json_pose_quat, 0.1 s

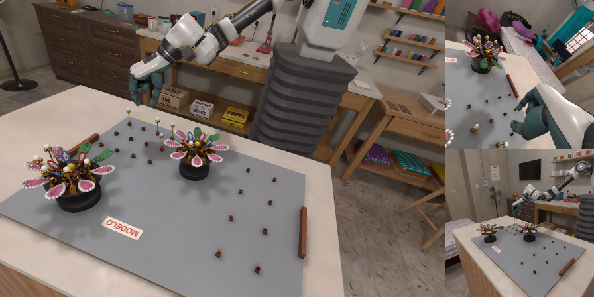R 431 -575 152, 3 -4 -100, 43 -90 5, 12, tips 15 28 125, 15 66 125, 6 44 74, -10 40 66, -21 39 59. Base. Camera 1015 -361 475, -80 5 -60, -7 98 16
{"arm": {"position": [0.431, -0.575, 0.152], "rotation": [0.024, 0.975, 0.223, 0.009], "gripper": 0.012, "thumb": [0.015, 0.028, 0.125], "index": [0.015, 0.066, 0.125], "middle": [0.006, 0.044, 0.074], "ring": [-0.010, 0.040, 0.066], "little": [-0.021, 0.039, 0.059]}, "base": [0.000, 0.000, 0.000]}

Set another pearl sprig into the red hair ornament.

{"arm": {"position": [0.399, -0.611, 0.135], "rotation": [0.024, 0.984, 0.176, 0.008]}}
